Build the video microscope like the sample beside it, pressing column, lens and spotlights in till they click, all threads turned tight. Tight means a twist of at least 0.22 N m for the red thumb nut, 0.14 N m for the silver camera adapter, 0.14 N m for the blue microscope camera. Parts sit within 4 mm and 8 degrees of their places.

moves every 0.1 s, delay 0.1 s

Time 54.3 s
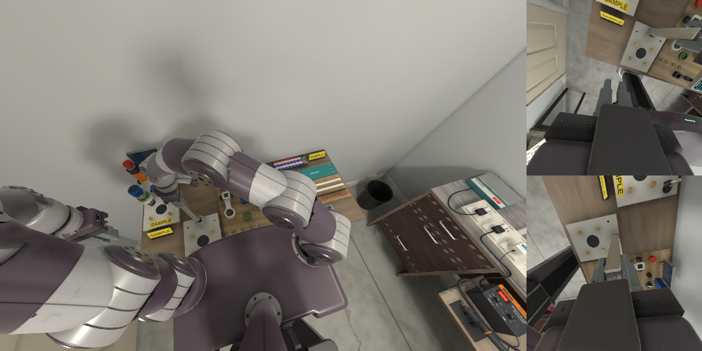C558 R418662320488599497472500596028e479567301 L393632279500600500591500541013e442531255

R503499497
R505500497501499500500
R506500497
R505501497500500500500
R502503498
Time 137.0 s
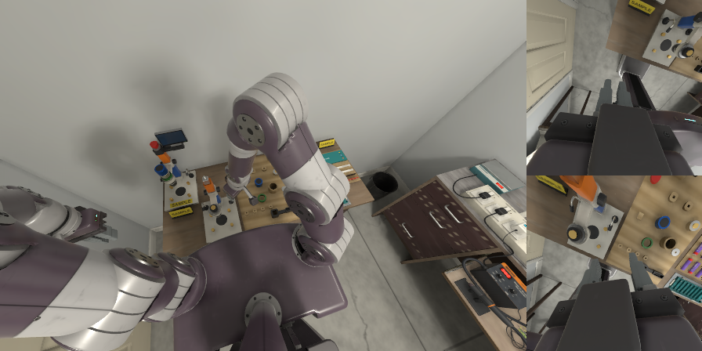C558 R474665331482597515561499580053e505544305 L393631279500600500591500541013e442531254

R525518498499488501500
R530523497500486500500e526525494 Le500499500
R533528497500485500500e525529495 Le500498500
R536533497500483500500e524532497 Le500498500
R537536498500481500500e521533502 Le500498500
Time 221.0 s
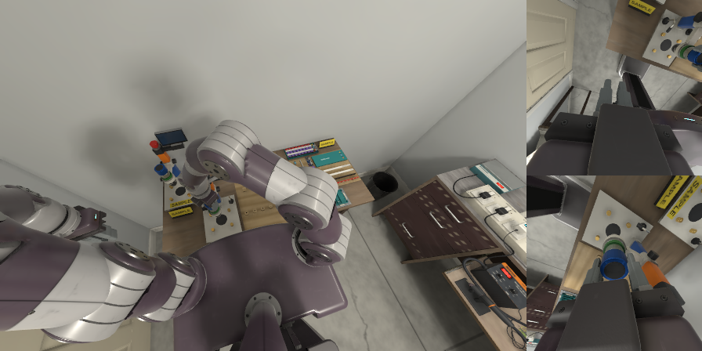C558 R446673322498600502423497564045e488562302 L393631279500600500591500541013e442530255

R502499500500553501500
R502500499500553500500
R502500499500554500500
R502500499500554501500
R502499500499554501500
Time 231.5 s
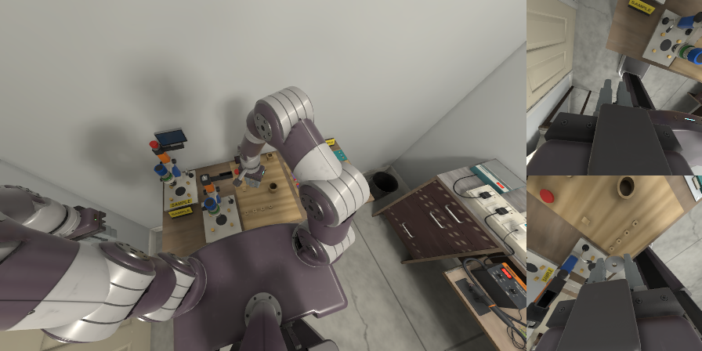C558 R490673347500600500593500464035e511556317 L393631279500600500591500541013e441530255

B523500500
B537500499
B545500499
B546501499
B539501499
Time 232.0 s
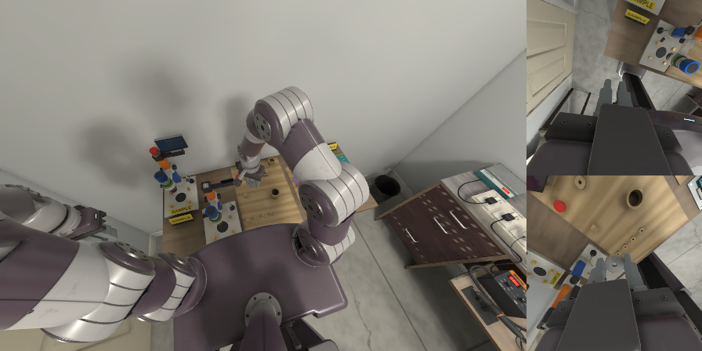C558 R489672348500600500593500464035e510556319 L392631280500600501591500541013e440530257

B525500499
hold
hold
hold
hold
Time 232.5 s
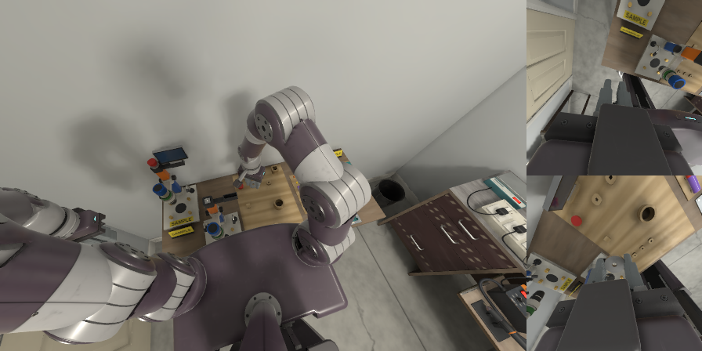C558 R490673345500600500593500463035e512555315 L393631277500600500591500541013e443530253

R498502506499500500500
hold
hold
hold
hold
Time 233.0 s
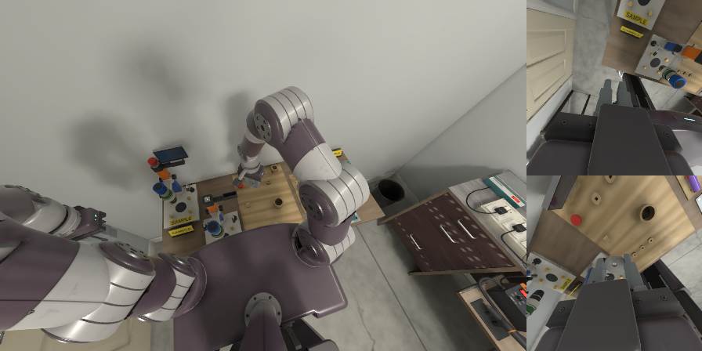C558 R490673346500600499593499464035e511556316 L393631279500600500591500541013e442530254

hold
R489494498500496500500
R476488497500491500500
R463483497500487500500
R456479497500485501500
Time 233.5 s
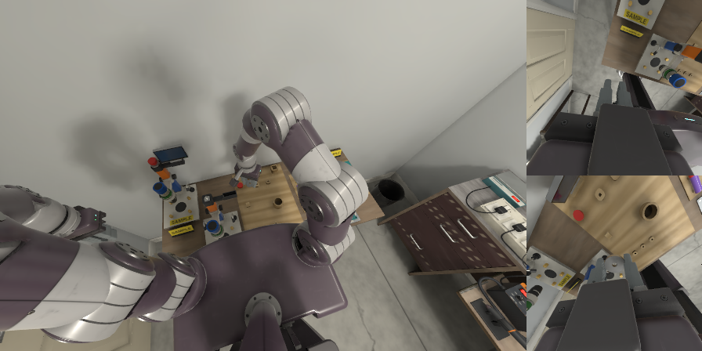C558 R484670346500600500595500469035e509555315 L393631279500600500591500541013e441530255

R453476495500484501500
R454475491500483501500
R456476484500483501500
R459476478499483501500
R464477470499483500500
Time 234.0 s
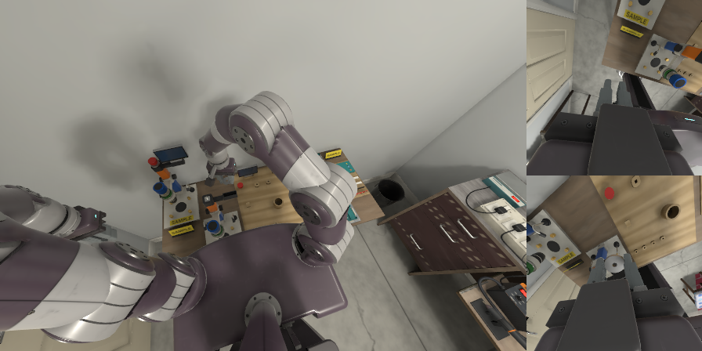C558 R461659341500600500600500498035e501554309 L393631279500600500591500541013e442530255

R470479464500483500500
R478486463500485501500
R488493468499489501500
R496504480499494501500
R500511491499497500500
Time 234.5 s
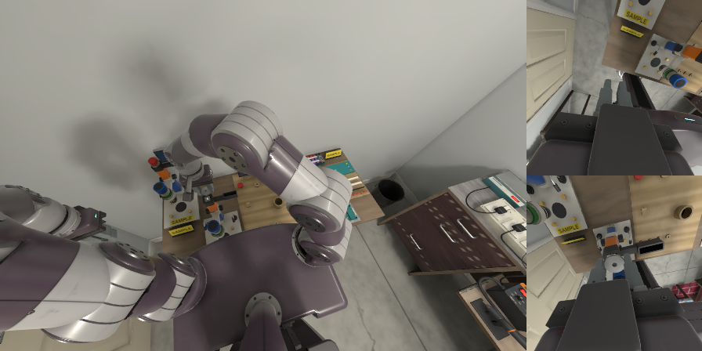C558 R446650325500600501597500525035e496551300 L393631279500600500591500541013e442530255

R501509498
R500503500
hold
hold
hold
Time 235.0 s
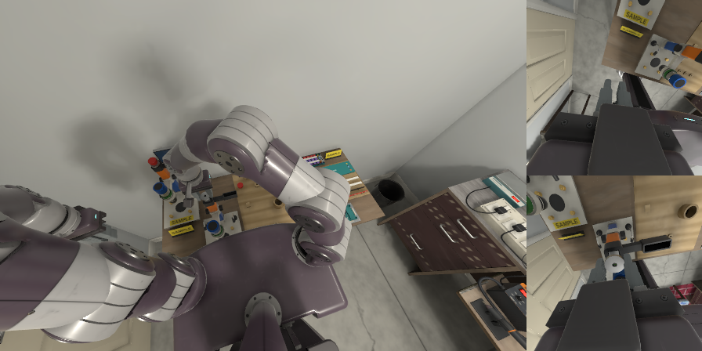C558 R446654322500600500596500528035e495552299 L393631279500600500591500541013e442530255

hold
R502499500
R503499500
hold
hold
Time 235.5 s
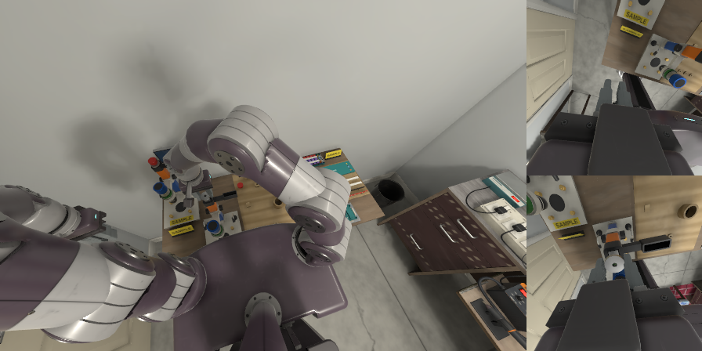C558 R446653322500600500596500528035e495552299 L393631279500600500591500541013e442530255

hold
R501500500
R500501501501500501500
R499502501
R500503500
R501505500
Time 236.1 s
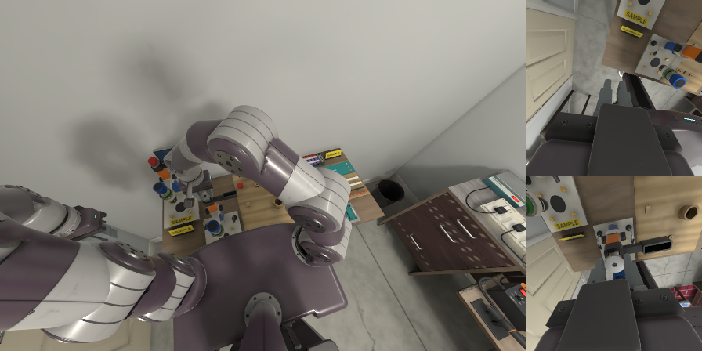C558 R446654323500600500596500528035e495553299 L393631279500600500591500541013e442530255

R502505500
R502505500
R502505499
R501505499
R501505499
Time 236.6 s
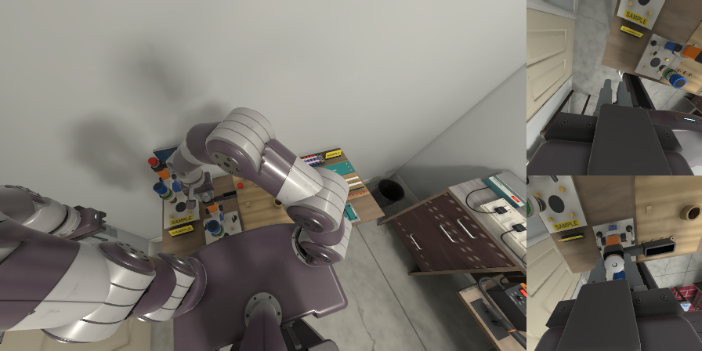C558 R446657323500600500596500528035e494554300 L393631279500600500591500541013e442530255

R501505500
R501505500
R501504500
hold
hold
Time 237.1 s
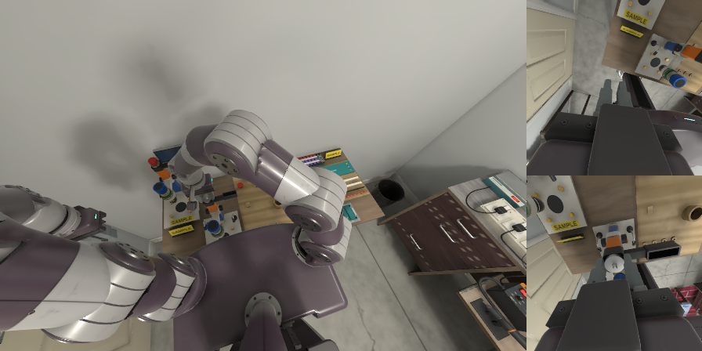C558 R445660323499600501596501528035e492555300 L393631279500600500591500541013e442530255

R501499500
hold
hold
hold
R501499500500500500515
hold
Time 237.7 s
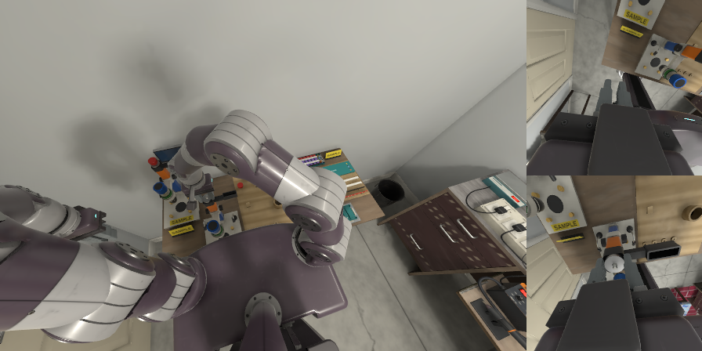C558 R445660323500600500596500528037e492555300 L393631279500600500591500541013e442530255

hold
R502500499
R502498499
R502489499500498501500
R502480500500494501500
R503475503500489500500
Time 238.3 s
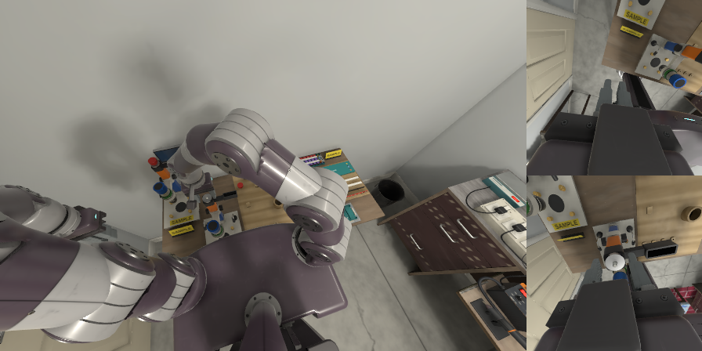C558 R446657323499600500595501530050e493554300 L393631279500600500591500541013e442530255

R505475506500484500500
R507481513500482500500
R510490519500481499500
R511501522499481499500
R511509523500481500500
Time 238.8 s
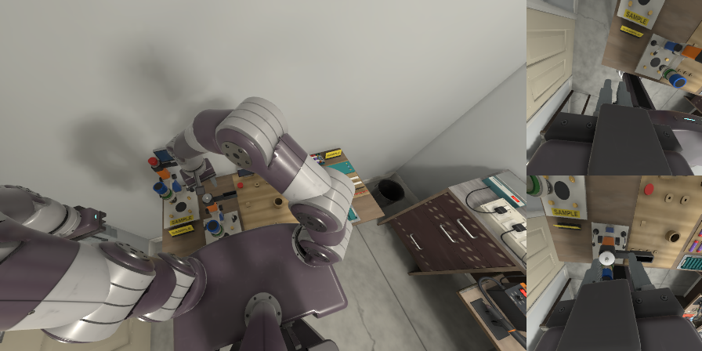C558 R448648329499600500582500557050e498550301 L393631279500600500591500541013e442530255

R511515522500481500500
R511517520500481500500
R510518519500481500500
R510519518501481500500
R510520517501481500500
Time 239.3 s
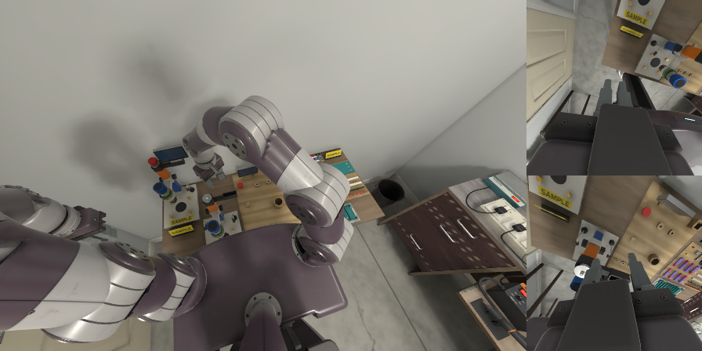C558 R453657341500600499558501582050e497555308 L393631279500600500591500541013e442530255

R509521517500480501500
R509521517500480501500
R509521516501481500496
R509522515501481500500
R508522515500481500500
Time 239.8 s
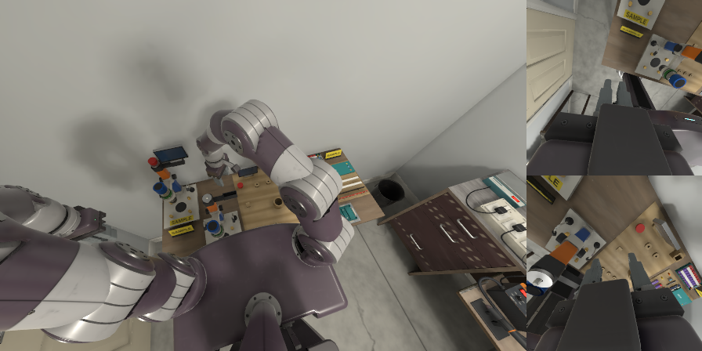C558 R457668350500600500525500597050e496562316 L393631279500600500591500541013e442530255

R508522515500481500500
R508522515501481501500
R508523514501481501500
R508523514500481500500
R507523514500481500500
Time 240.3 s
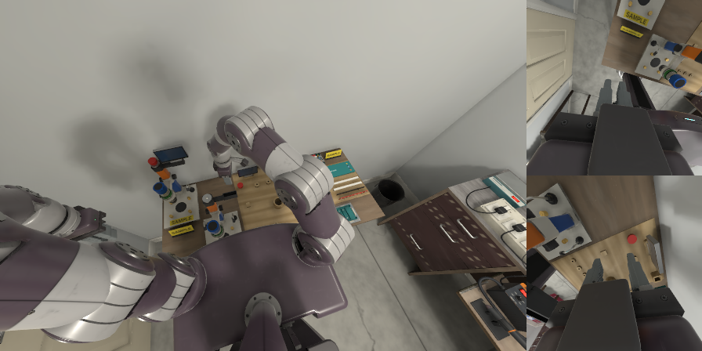C558 R461681358500600499490501600046e494571324 L393631279500600500591500541013e442530255

R507523513501481501500
R507523512501480501500
R507524512501480500500
R507524512501481500500
R506524512500481500500
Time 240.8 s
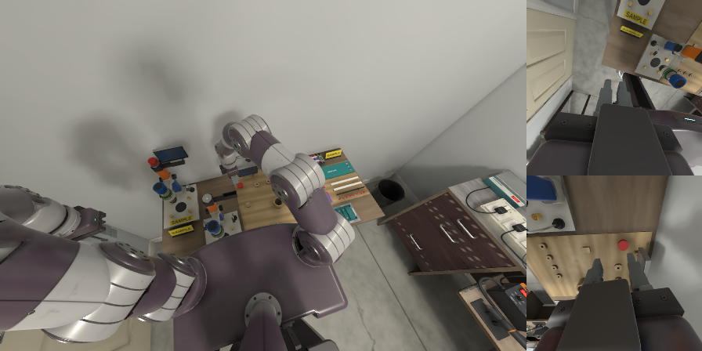C558 R464694365500600500455500590046e494582330 L393631279500600500591500541013e442530255

R506525511500481501500
R506526510500481501500
R506525509501481500500
R505525509501481500500
R504526507501481501500
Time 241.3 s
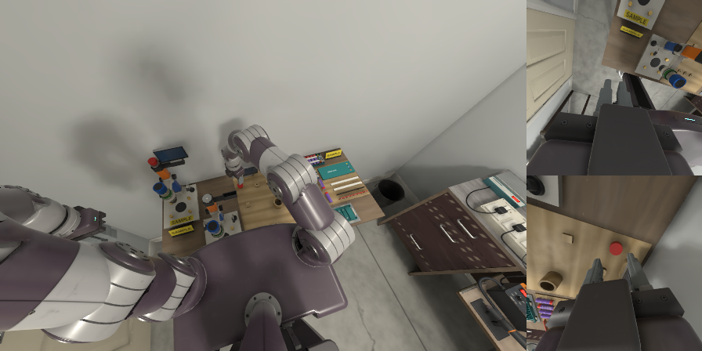C558 R466708371501600500427501569046e494595336 L393631279500600500591500541013e442530254

R504526505500482501500
R503523503500486501500
R502518501501491500500
R501510500501496500500
hold
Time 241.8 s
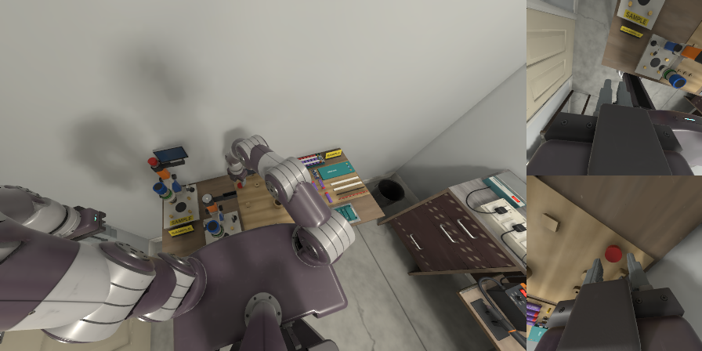C558 R468720373501600500412501548046e494608338 L393631279500600500591500541013e442530254

hold
hold
R500509497
R499518494
R500520494
R500516497
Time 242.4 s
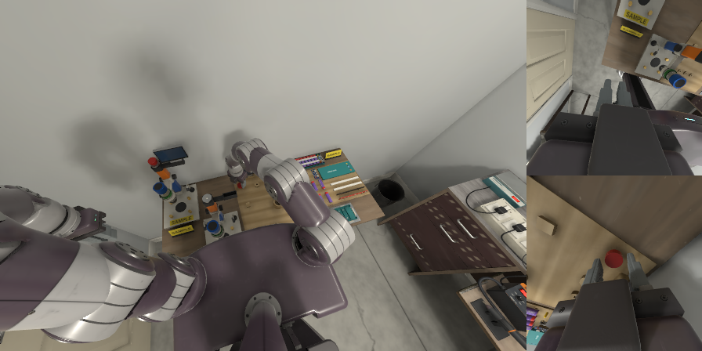C558 R467724372500600500412500548046e493612338 L393631279500600500591500541013e442530255

R501510498
hold
R501499500
R501498500500500501460
R501499500500500501460
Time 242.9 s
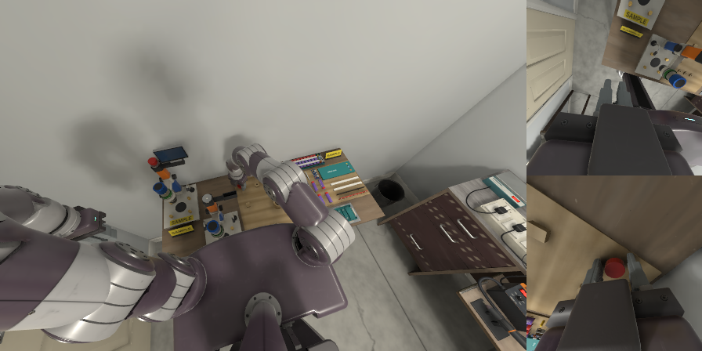C558 R467729371500600500412500548046e493616338 L393631279500600500591500541013e442530254

R501499500500500500467
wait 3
R501499499
hold
R500499499
R500499499
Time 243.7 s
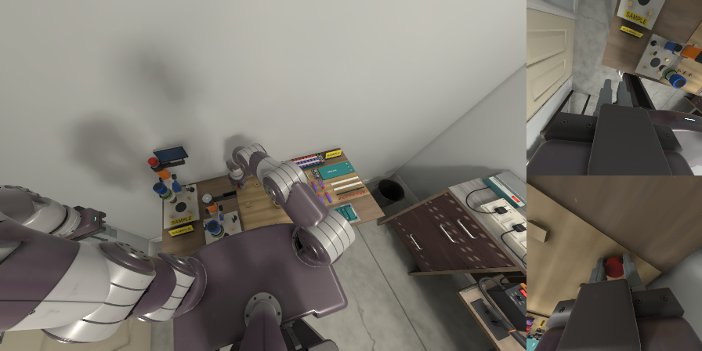C558 R467729371500600500412500548032e493616338 L393631279500600500591500541013e442530254

hold
hold
R503490499
R505479499
R507467499
R507459497500500500500
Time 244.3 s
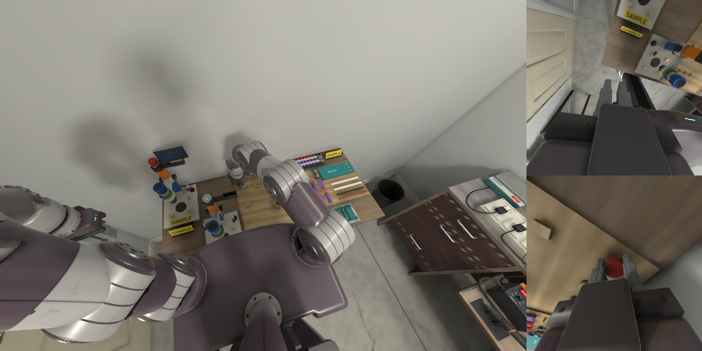C558 R467725371500600500412500548032e494612338 L393631279500600500591500541013e442530254

R501451492
R494448488
R487448484
R483450481
R481452478
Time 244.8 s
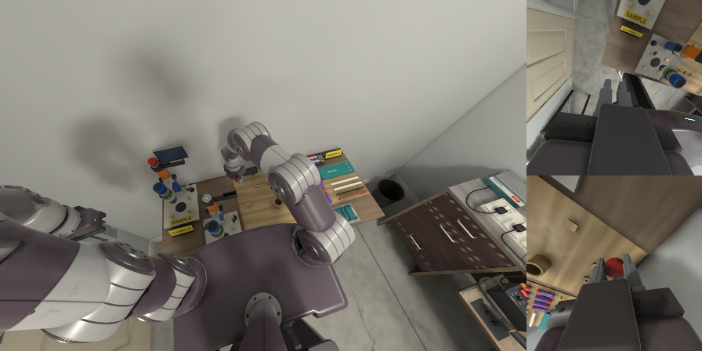C558 R466701367499600501412499548032e494589333 L393631279500600500591500541013e441530254

R480454475
R480456472
R481457470
R482457468
R483458467
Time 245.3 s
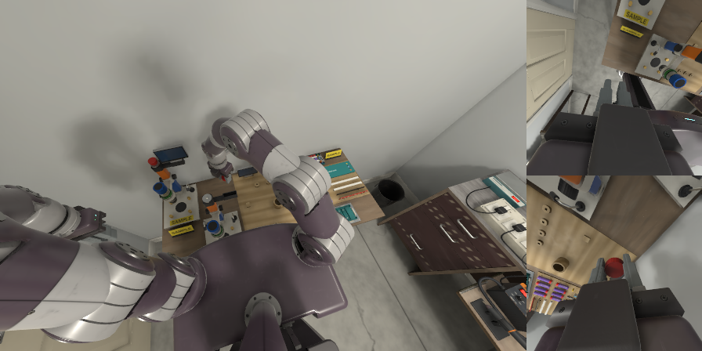C558 R455677354499600501412499548032e492570321 L393631279500600500591500541013e442530255

R485460464
R486461462
R489462460
R492465459
R496472462
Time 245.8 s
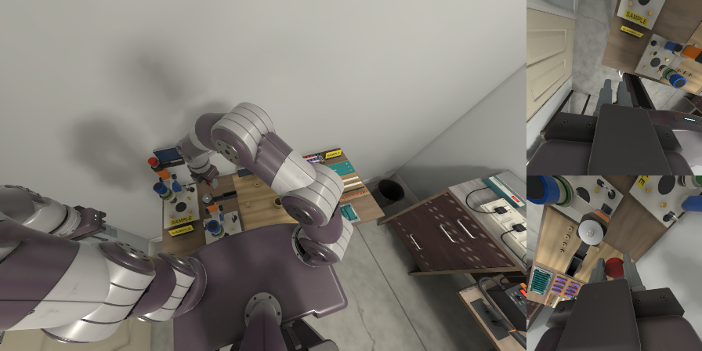C558 R447657336499600501412499548032e494556306 L393631279500600500591500541013e442530255

R499481468
R501496480
R501507491
R501508498
R501503499500500500500
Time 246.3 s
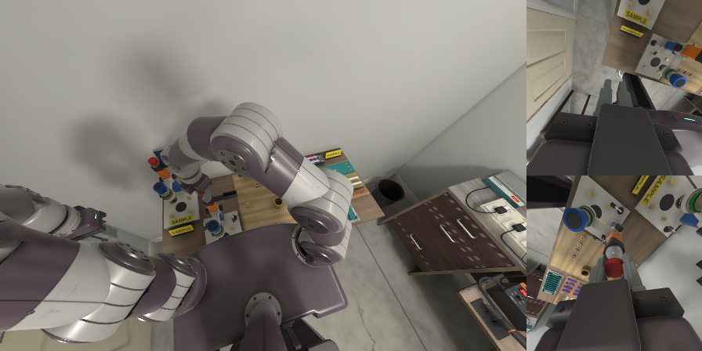C558 R445650323500600500412500548032e496551299 L393631279500600500591500541013e441530255

hold
hold
hold
R501500499
R500501498501500501500
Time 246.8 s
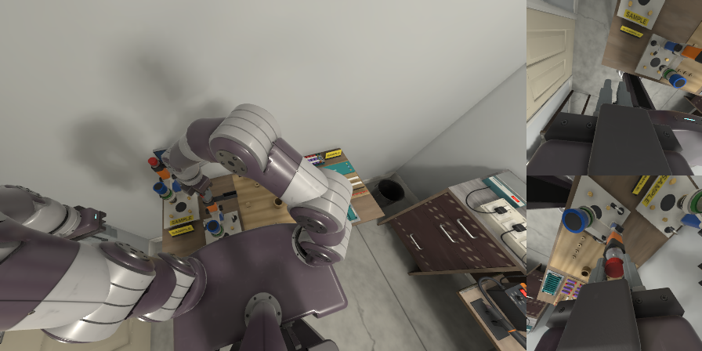C558 R446651322500600500412500548032e496551299 L393631279500600500591500541013e442530255

R500503498
R501504498
R502505499
R502506499
R501506500
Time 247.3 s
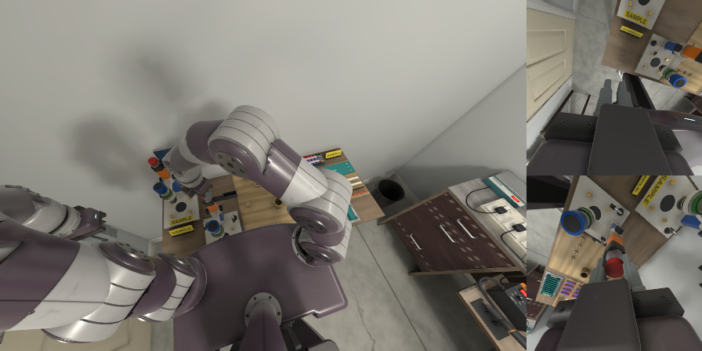C558 R445653322499600501412499548032e495552298 L393631279500600500591500541013e442530255

R501505500
R501505500
R502504499
hold
R501499499
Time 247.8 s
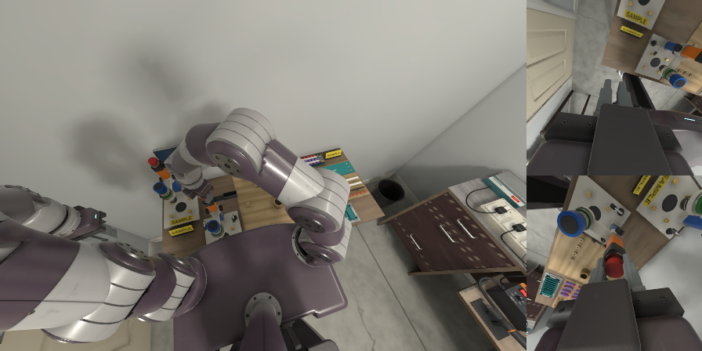C558 R445656322499600501412499548032e494553299 L393631279500600500591500541013e442530255

hold
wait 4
R501499500500510501500
R501500500500531501500
R501500499500547501500
R502501499500553501500
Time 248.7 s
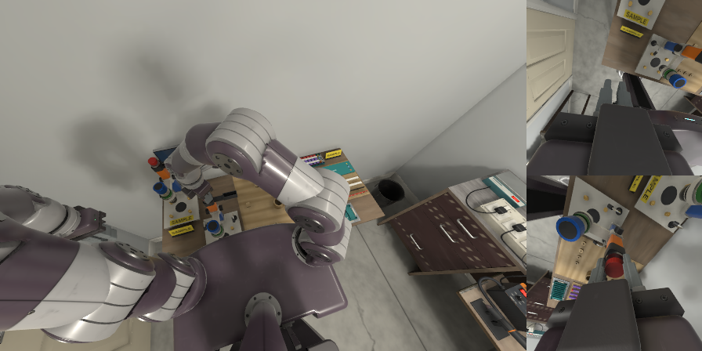C558 R445656322499600500423499564032e494554299 L393631279500600500591500541013e442530255

R502501499500555501500
R502500498500555501500
R503500498500554501500
R503500497500554500500
R503501497500555500500
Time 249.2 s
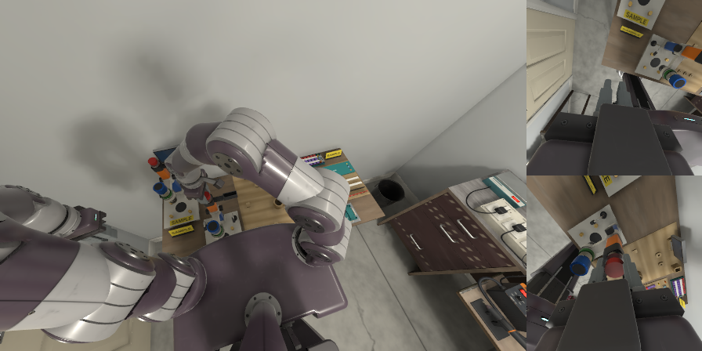C558 R445656322499600500511500599032e494553299 L393631279500600500591500541013e442530254

R503500496500555500500
R503500496500555500500
R502501495500554500500
R502501495500554500500
R502501494500555500500
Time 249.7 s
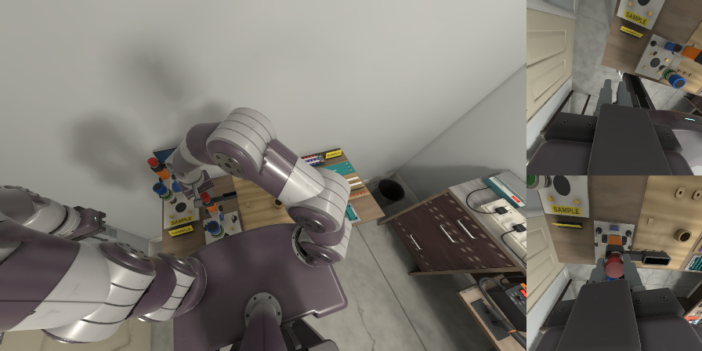C558 R445656322499600501589501545032e494553298 L393631279500600500591500541013e442530254

R501500494499555500500
R500500494499554500500
R500501494499554501500
R499501494499555501500
R499500494499555501500
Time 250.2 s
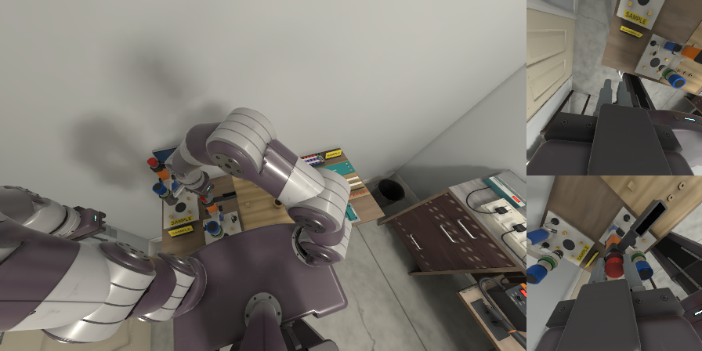C558 R445656322499600501587501450032e493553298 L393631279500600500591500541013e441530254

R498500495499554501500
R498500495499554501500
R497500496500554501500
R497500496500545501500
R497500497500524501500
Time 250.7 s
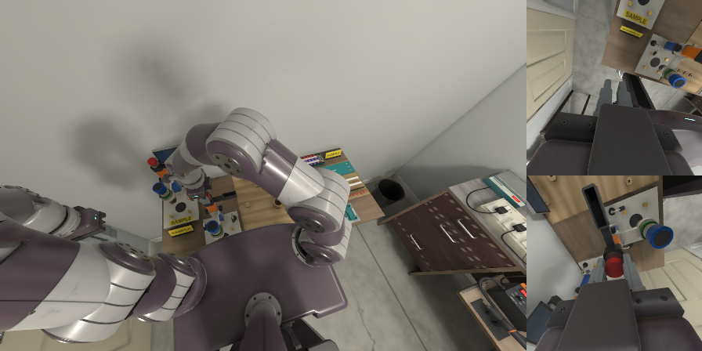C558 R446656322500600501505501400032e493553299 L393631279500600500591500541013e441530254

hold
hold
R500499499500500500500
hold
hold
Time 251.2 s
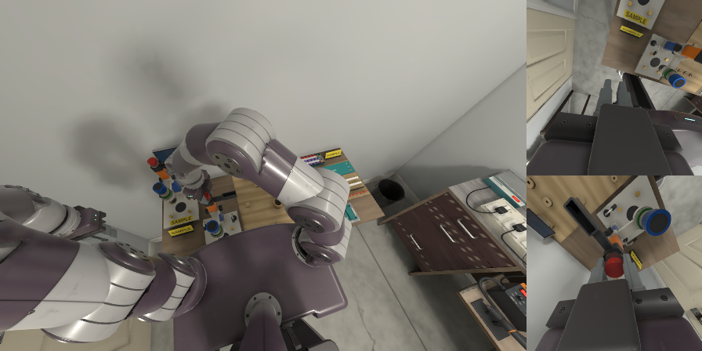C558 R446656322500600500484500401032e493554299 L393631279500600500591500541013e441530255

hold
R501499499500500500500
hold
hold
hold
hold
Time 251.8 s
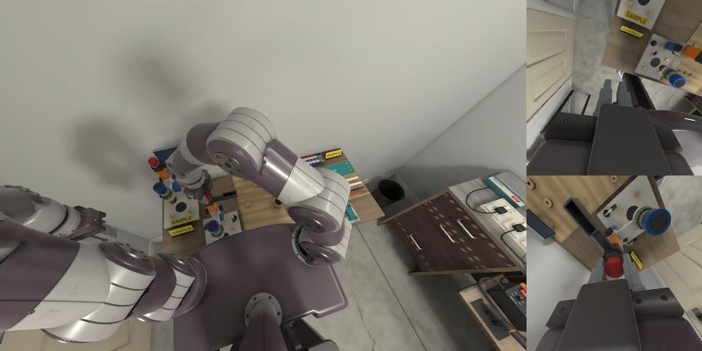C558 R446656322500600500483500401032e494553299 L393631279500600500591500541013e441530255

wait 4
R501499499500500500510
R501499499500500500509
hold
hold
R501500500500491501500
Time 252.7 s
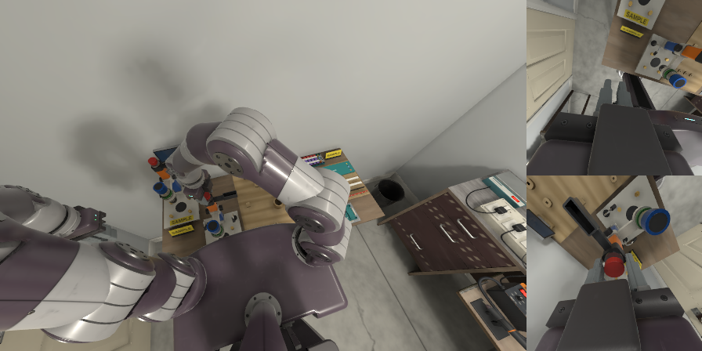C558 R446656322500600500483500401041e494553299 L393631279500600500591500541013e442530255

R499500499500469501500
R498500498500451501500
R499499498500445501500
R501499499500444500500
R501499500500444500500
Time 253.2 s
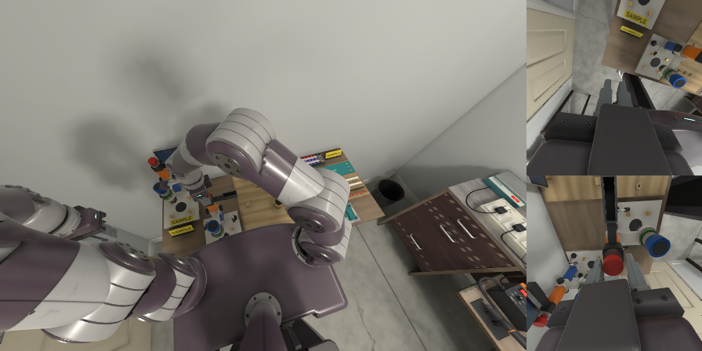C558 R445656321499600500550501414041e494553299 L393631279500600500591500541013e442530255

R501500500500443500500
R502500500500443500500
R502499499500444500500
R501499500500444500500
R501499500500444500500
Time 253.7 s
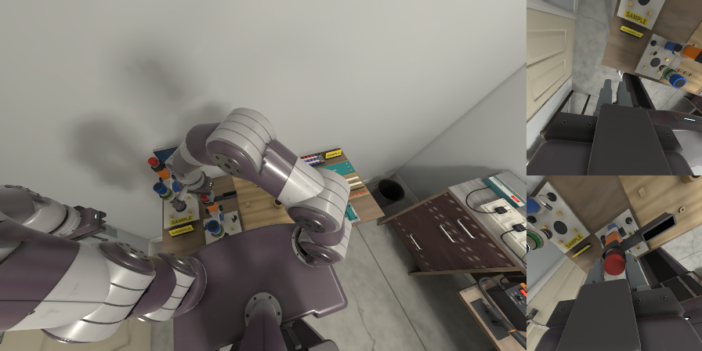C558 R445656321499600500600501499041e494553299 L393631279500600500591500541013e442530255

R501499500500444500500
R501499499500443500500
R501499499500443500500
R502500499500444500500
R502500500500444500500
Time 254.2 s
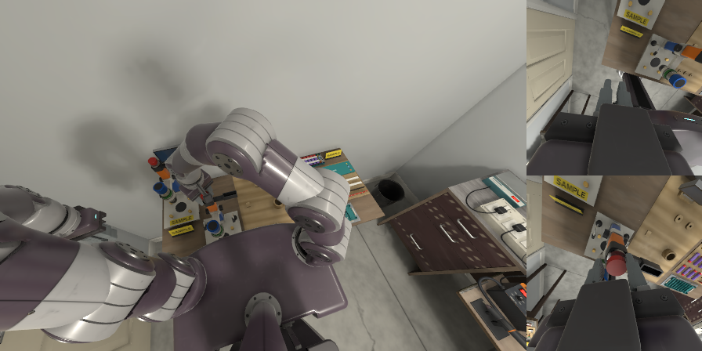C558 R445656321499600500552500585041e494553299 L393631279500600500591500541013e442530255

R501499500501443500500
R501499500501443500500
R501499499500444500500
R502499500500444500500
R501499500500444500500
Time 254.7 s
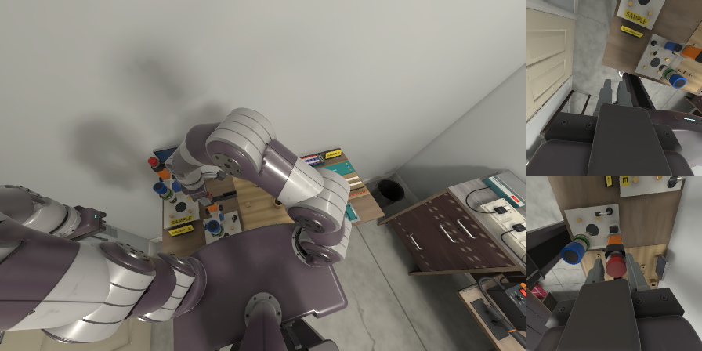C558 R445656321499600500454499589041e494553299 L393631279500600500591500541013e442530255

R501500500500443500500
R501500499500443500500
R502499499501444500500
R502499499501444500500
R501499500500444500500
